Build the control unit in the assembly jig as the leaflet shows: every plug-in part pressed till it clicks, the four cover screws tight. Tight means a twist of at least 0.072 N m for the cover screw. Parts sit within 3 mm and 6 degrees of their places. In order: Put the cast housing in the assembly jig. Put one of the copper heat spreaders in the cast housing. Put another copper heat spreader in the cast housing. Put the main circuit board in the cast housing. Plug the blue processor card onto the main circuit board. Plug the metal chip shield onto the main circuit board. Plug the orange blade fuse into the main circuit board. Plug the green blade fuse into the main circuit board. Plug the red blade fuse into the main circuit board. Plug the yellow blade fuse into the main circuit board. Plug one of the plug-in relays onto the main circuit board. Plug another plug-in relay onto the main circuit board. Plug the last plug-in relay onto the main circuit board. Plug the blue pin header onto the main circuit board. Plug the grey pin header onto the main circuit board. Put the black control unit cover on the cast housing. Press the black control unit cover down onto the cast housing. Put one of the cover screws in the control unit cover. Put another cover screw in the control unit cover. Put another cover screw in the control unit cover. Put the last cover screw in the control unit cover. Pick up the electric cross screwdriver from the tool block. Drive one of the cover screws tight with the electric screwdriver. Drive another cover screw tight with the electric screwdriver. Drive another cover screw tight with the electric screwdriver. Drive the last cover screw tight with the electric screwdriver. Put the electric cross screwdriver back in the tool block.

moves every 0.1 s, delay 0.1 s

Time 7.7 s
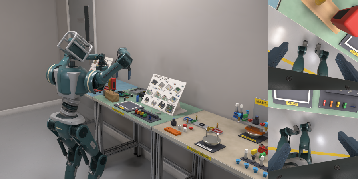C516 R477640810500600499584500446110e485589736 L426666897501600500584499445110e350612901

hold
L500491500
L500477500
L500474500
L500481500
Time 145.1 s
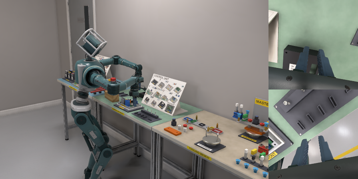C516 R500696804500600501524501403025e464641739 L513696921501600500440501580021e453632967

L535507543
L539507547
L538506547
L536506543
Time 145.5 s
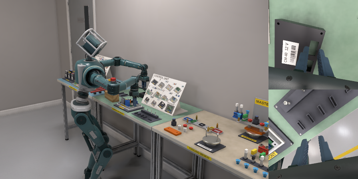C516 R500696804500600501524501403025e463641739 L529699940500600499440501580021e457636963

L526507531
L513508517
L505506507
hold
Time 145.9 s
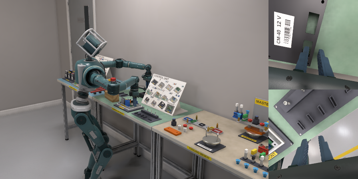C516 R500696804500600501524501403025e463641739 L536702950501600499440501580021e461639957

hold
hold
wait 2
L501500501
hold
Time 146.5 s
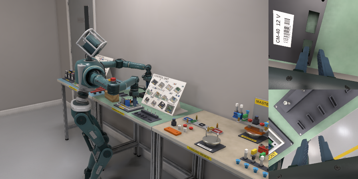C516 R500696804500600501524501403025e463641739 L536702950501600500440501580021e461639957

hold
L499510499500499501500
L498519499
L499519499
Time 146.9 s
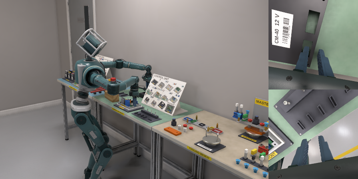C516 R500696804500600501524501403025e463641739 L536707950500600500440500580021e462641956

L500513499
L500507499
L500502500
hold
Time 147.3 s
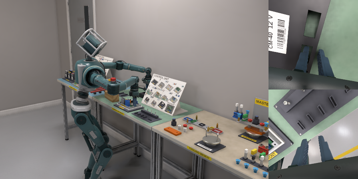C516 R500696804500600501524501403025e463641739 L536710949500600500440500580021e462643955

L500499500500500500479
hold
L500500500
hold
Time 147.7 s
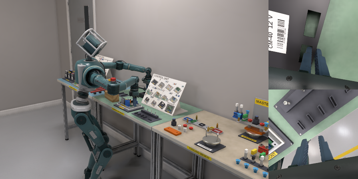C516 R500696804500600501524501403025e463641739 L536710949500600500440500580009e462643955

hold
hold
L500494500500500499500
L500487500500502499500
L495483496499513499500
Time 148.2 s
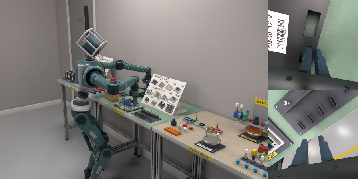C516 R500696805500600501524501403025e463641739 L536707949501600500441500581009e461641956

L487484490499525500500
L482485486500536500500
L479487482500544500500
L478488480499547500500
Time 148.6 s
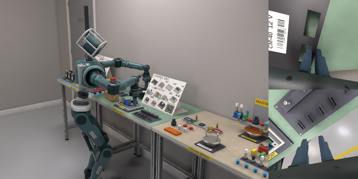C516 R500696805500600501524501403025e463641739 L530702945501600500480500598009e458638962

L477489478499547500500
L477489477500547500500e491490510
L478488476500547500500
L479488474500547501500
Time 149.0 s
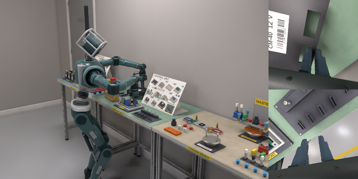C516 R500696805500600501524501403025e463641739 L520697935502600500550499586009e452634968

L479488472500547501500
L479489471500547501500
L479489470499547501500
L479490468500547501500
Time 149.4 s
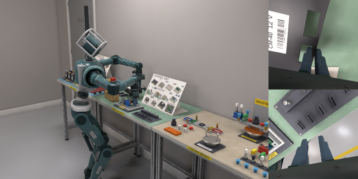C516 R500696804500600501524501403025e463641739 L509691921501600499597499522009e451632969

L479490466500547500500
L479491465500547500500e506494493
L478493464500547501500e510494488
L478495461500547501500e513496484
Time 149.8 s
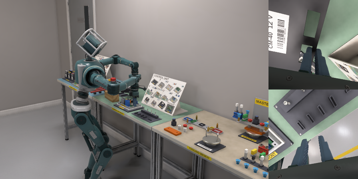C516 R500696805500600501524501403025e463641739 L500688906502600499588498452009e454629966

L478495459500547500500
L477497458501547500500
L477498457501547500500
L477499456500547501500
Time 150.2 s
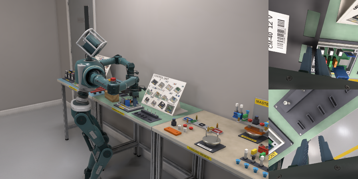C516 R500696805500600501524501403025e464641739 L490687887501600499533499406009e461629957

L477500455500547501500
L478500456500547500500
L478500457500547499500
L479499459500547499500e513498463
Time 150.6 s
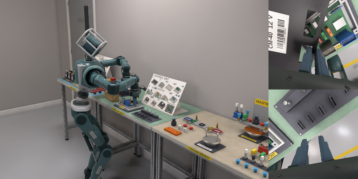C516 R500696804500600501524501403025e464641739 L480687867501600499462499407009e468630943

L480499463501545500500e510496467
L486501475501533500500
L492504486500520500500
L497503494499509500500
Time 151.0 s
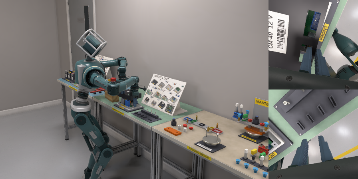C516 R500696804500600501524501403025e464641739 L473688856500600499421500438009e471630931

hold
L500500500500500499500
hold
R500500503500499500475 L500500501
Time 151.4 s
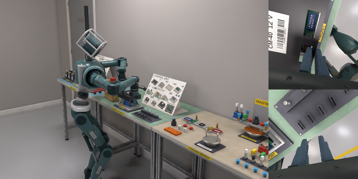C516 R500696804500600501524501403025e464641739 L473688855500600499420500440009e471630931

R503499516500493500500 L501505503498500503500
R507497532500487500500 L502511504495500506500
R510495544500484500500 L502516504496500505500
R511495549500483500500 L501518503498500503500
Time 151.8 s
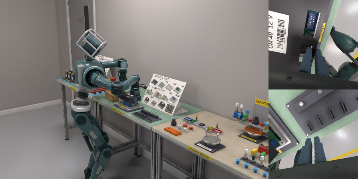C516 R503695817500600501540501408000e474643747 L474693857494600494420492440009e471635935

R510495549500483500500e536501540 L500516501
R509495545500484500500e530498538 L500511500
R506500529500489500500 L500506500
R503504513500495500500 L500504500500500500510
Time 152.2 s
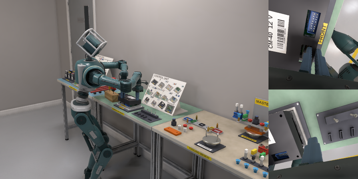C516 R506693834499600500559500419000e485643760 L474698857493600493420490440009e471638935

R501504504 L500501499500500500508
hold
hold
L500499500
L500493500
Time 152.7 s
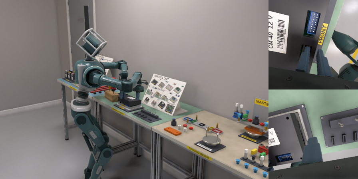C516 R507695836499600500560500420000e487644763 L474698857493600493420490440017e471638935

L500488501500498500483
L500488506501490500500
L500491511502480500500
L500496517503469500500
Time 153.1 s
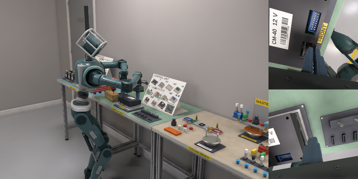C516 R507695836500600500560500420000e487644763 L474694858493600493424491435000e470636936

L500500522503461500500
L500502525503458501500
L500502526503458502500
L500502526503458503500
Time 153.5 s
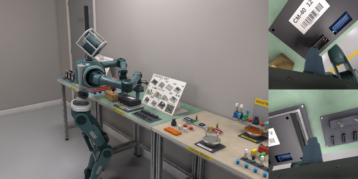C516 R507695836500600500560500420000e487644763 L474694868496600495477494403000e466634947

L500503525503458503500
L499503524502458503500
R499501501 L499503522501460503500
R497510506497500504500 L500505516501471503500
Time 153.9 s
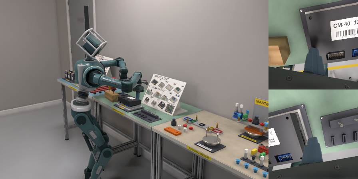C516 R507695836500600500560500420000e487644763 L474695879494600495539497408000e461635957

R495520511494500508500 L500508509501483502500
R494520511495500506500 L500512503500492501500
R494514507 L499515500e500503501
R495508504 L499515498e501505498
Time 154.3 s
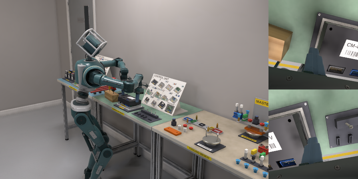C516 R505701839492599494560500420000e490647770 L474698883493600494560499420000e460637959

R497505504 L501513496e503505495
R497502505 L502508496e503503495
R497500504 L503502496e503501495
R498500502 L502500497e502502496
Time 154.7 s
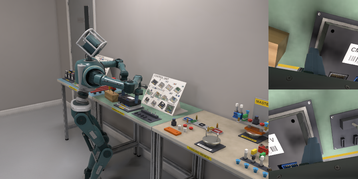C516 R503703841492599494560500420000e491648772 L474704881493600494560499420000e461638957

hold
hold
hold
hold
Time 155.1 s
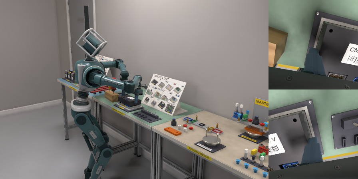C516 R503703841492600494560500420000e491648772 L474704881493600494560500420000e461639957

R497499500 L500499497
R495499499501500500500 L499498495500500499500
L500498494
R498500501501500500500 L502499495500500499500
R499501502502500499500 L503500497501500498500
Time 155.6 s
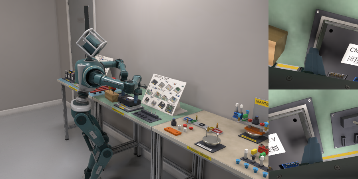C516 R502703840493600494560500420000e491648770 L474704880493600495560500420000e462639956

R499502503503500497500 L503501497502500496500
R499503503504500497500 L503503498502500495500
R499504503504499497500 L504503498502501495500
R498504503503499497500 L503503498502501496500
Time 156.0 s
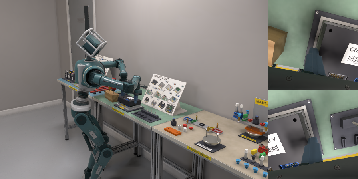C516 R503704840497600498560500420000e489649768 L474705880497600499560500420000e463638953

R498503503503500498500 L502502497501500496500
R498502503502500499500 L502501497
hold
L503500498
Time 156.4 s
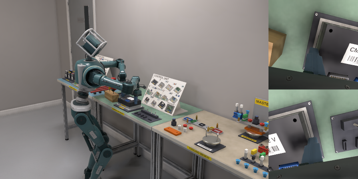C516 R503705840501600500560499420000e489649767 L474705880501600501560500420000e464638953

hold
L502500498
R500501500 L500499501
R502500497 L497498504
R503495496 L497494504
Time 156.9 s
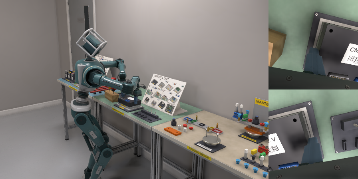C516 R503705840500600500560500420000e488649766 L474705880501600500560499420000e463637954

R501489498 L499489502
R500484499 L500484501
R502481497500501500500 L501481503
R511484487500506500500 L509484515500504500500
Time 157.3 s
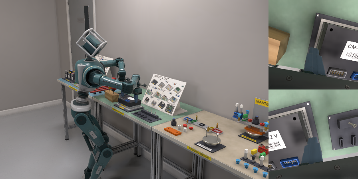C516 R504700839500600500560500420000e488647766 L474700881502600500560499420000e462635955

R521490474500513500525 L518489530500507500535
R530496463500518500500 L526494543500509501500
R534500457501520501500 L530497550500511501500
R536501454501520501500 L531498552500511500500
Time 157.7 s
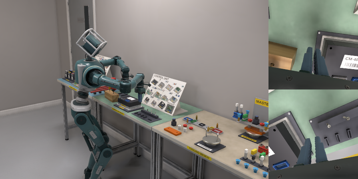C516 R514696827500600501542501409014e484644759 L482695896501600500550499413011e456632964

R537501454500520500500 L531498552500511500500
R537502454499520500500 L531499553500511500500
R537503454499520500500 L531500553500511500500
R536502455500520500500 L531500552500511500500
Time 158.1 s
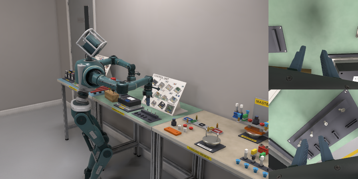C516 R532697805499600502509502400025e479644752 L498695922501600499533498406035e444634976

R533502458500520500500 L529500548501511500500
R522505471500514500500 L519503533501508499500
R511507486499507499500 L509505516500504499500
R504504496499502499500 L503504505
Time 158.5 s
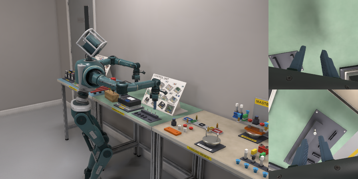C516 R543699792499600502487502401025e479644752 L506696937501600499522498402035e442635977

Le501496499
Re499497499
hold
R500500500
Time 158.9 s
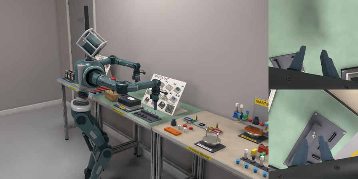C516 R543699792500600502487502401025e479644752 L507696937501600499522499402035e442634977

hold
L500500500
R500505500
R500514499
R500518498499500500500
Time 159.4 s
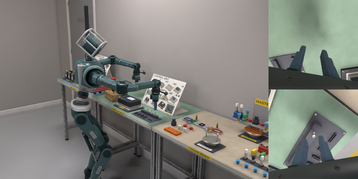C516 R543701792500600502487502401025e479645752 L507696937501600499522499402035e442634977

R500516499
R500509500
R500504500
hold
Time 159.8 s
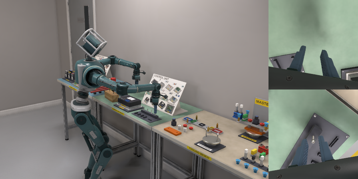C516 R543706791500600501487501401025e479646752 L507696937501600499522499402035e442634977

hold
R500499500500500499475
hold
R500500500
